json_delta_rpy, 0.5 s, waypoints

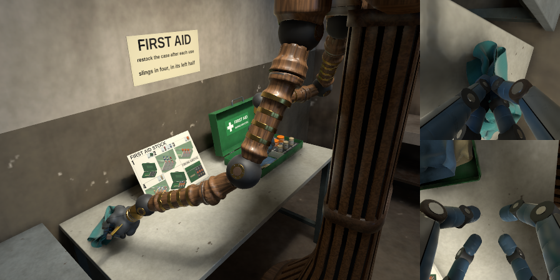R 398 -136 998, 0 0 -100, -49 87 0, 45, tips 0 -32 179, 32 0 179, 0 32 179, -32 0 179. L 718 619 861, 74 19 -65, 26 80 54, 0, tips 0 9 181, 9 0 183, 1 -10 184, -10 1 183. Base. Camera -231 1122 1678, 56 -73 -40, -81 -59 -5

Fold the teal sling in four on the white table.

{"right": {"position": {"x": 0.1, "y": 0.2, "z": 0.8}, "thumb": {"thumb_x": 0.0, "thumb_y": 0.4, "thumb_z": 0.0}, "index": {"index_x": -0.4, "index_y": 0.0, "index_z": 0.0}, "middle": {"middle_x": 0.0, "middle_y": -0.4, "middle_z": 0.0}, "ring": {"ring_x": 0.4, "ring_y": 0.0, "ring_z": 0.0}}, "left": {"position": {"x": -9.8, "y": -3.8, "z": 52.2}, "rotation": {"roll": 0.1, "pitch": -0.1, "yaw": 0.1}, "thumb": {"thumb_x": 0.0, "thumb_y": -29.6, "thumb_z": -20.4}, "index": {"index_x": -44.9, "index_y": -0.1, "index_z": -31.3}, "middle": {"middle_x": -0.5, "middle_y": 44.9, "middle_z": -30.6}, "ring": {"ring_x": 45.3, "ring_y": -1.3, "ring_z": -31.1}}, "base": {"forward": 0.1, "left": -0.1, "turn_left": 0.0}}
